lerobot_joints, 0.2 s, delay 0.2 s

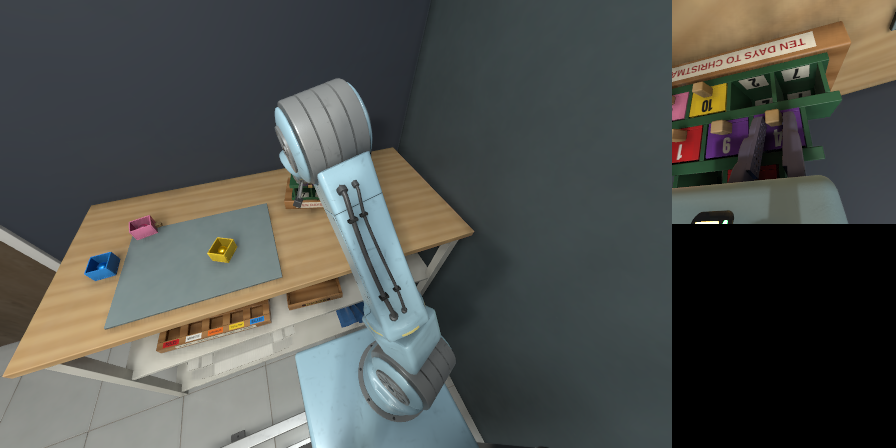R joints -26 29 -22 106 -14 19 29, 637 53 134, 52 -15 -84, 28 96 0, 21. Torso joints 440. Base. Camera 14 160 626, 63 -21 -75, -32 -95 0
{"j1.pos": -26.0, "j2.pos": 29.5, "j3.pos": -22.1, "j4.pos": 105.9, "j5.pos": -14.4, "j6.pos": 19.3, "j7.pos": 29.0, "grip.pos": 29, "t1.pos": 440.3, "forward.pos": 0.0, "left.pos": 0.0, "turn_left.pos": 0.0}

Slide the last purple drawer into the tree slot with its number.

{"j1.pos": -25.4, "j2.pos": 29.8, "j3.pos": -21.7, "j4.pos": 105.2, "j5.pos": -14.2, "j6.pos": 19.6, "j7.pos": 28.6, "grip.pos": 28, "t1.pos": 440.3, "forward.pos": 0.0, "left.pos": 0.0, "turn_left.pos": 0.0}
